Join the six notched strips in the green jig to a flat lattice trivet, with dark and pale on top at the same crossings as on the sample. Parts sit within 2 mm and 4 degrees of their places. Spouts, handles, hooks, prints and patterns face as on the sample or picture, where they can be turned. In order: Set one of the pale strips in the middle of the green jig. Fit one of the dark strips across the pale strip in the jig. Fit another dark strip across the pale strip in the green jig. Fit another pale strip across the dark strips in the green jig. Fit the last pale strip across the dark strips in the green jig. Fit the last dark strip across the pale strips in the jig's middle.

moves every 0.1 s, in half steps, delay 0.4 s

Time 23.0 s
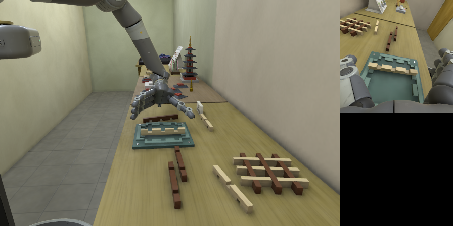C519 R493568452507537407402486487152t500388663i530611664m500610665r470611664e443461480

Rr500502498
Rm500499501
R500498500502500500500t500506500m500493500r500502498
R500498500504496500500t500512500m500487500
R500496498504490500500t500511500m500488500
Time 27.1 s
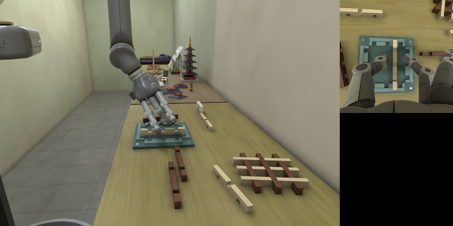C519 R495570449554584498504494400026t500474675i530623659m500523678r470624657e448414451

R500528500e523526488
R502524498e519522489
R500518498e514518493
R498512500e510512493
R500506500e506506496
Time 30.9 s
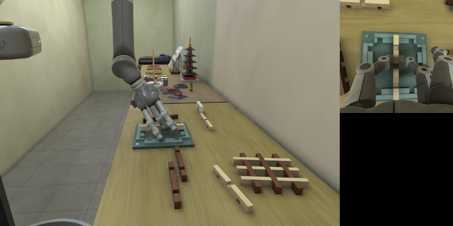C519 R495580457554584497503495400007t500483675i530597676m500514677r470594676e452424455

Ri500512491r500512492
Ri500512491r500510493
Ri500509493r500507495
Ri500506495r500505496
hold
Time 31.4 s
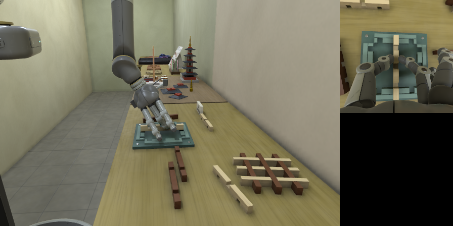C519 R495580457554584497503495400007t500483675i530612667m500514677r470610668e452424455

hold
R500502500
R500504498498500500500
R500506498
R500508500
R500508500
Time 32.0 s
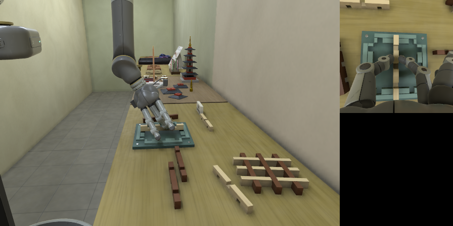C519 R495580457554584497503495400007t500483675i530626656m500514677r470621659e452424455

R500508498
R500506498
R500506500
hold
hold
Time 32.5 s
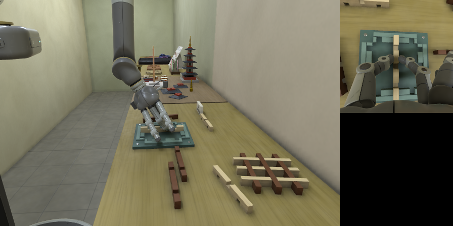C519 R495582457554584496503494400007t500483675i530626656m500514677r470622659e452425456

R500502500
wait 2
R500500500t500510496m500483493r500501500
Rt500499500m500499500r500499500
Rt500499500m500501500r500499500
R500498500t500498500m500502500
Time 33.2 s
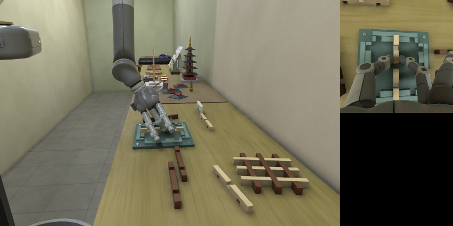C519 R495583457554584496503494400008t500483675i530626656m500514677r470622658e453427456

Rt500497500m500503500
R502496500t500494500m500507500r500502499
R502486498t500494500i500499501m500507500r500501500
R500472496500502500500m500505500
R499456490500508500500r500502499
R501448480500514500500t500499501
R503460466500522500500e483462487
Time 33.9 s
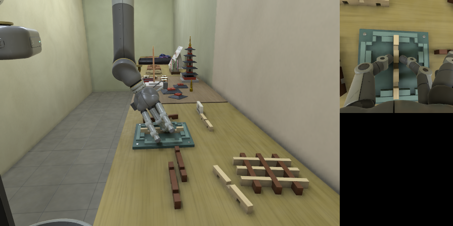C519 R495583457554584496503494400017t500478675i530626656m500519678r470622658e453426456

R505476454500530500500e491478491
R506488441500534500500e497490492
R505494435498536500500e503496492
R505498431498538500500e507500491
R507500429500538500500e507502489
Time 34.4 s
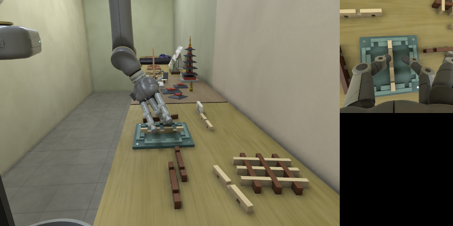C519 R495572452554584491492494400026t500474676i530625657m500523678r470625657e448416454

R507500431500536500500e509504487
R507500431500536500500
R507500429500536500500
R507500429498536500500
R507500429498538500500
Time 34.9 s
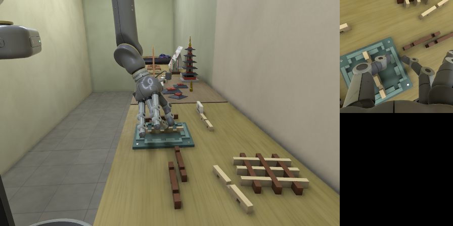C519 R497570434547584473459494409026t500474676i530625657m500524678r470625657e449415450

R505500431500536500500
R507500429500536500500
R507500427500536500500e523506452
R509500429500536500500
R507500429500538502500
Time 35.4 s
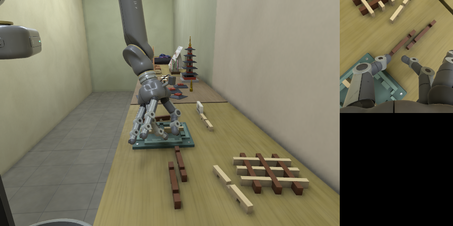C519 R498570414535584458429494429026t500474676i530625657m500524678r470625657e453416446

R507502429500538502500
R507506431500536500500
R507512437500532500500
R506516443500528500500
R505522454500524500500
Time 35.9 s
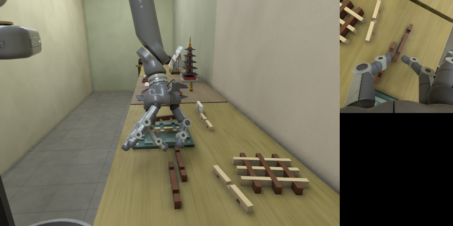C519 R500570394518584449409494459026t500474676i530625657m500524678r470625657e459418433

R503522464500520500500
R502518476498514500500
R503514486498508498500
R501508492500504498500
R500504496
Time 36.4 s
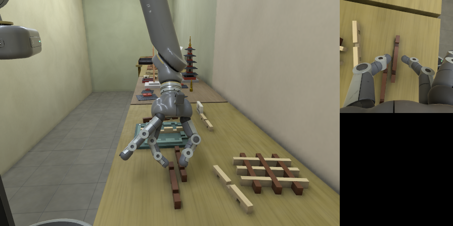C519 R501574377502584446401494487026t500474676i530625657m500524678r470625657e464424418

hold
R500500500
hold
hold
R498506498500500502500
